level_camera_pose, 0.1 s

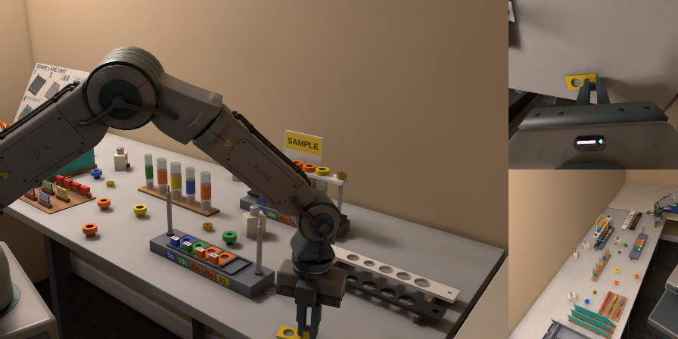R 105 560 735, 0 100 1, 94 0 -35, 11. Base. Camera 582, 1 33 94, 100 -2 0
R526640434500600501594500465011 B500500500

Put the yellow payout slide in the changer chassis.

R525636435500600501592500461006
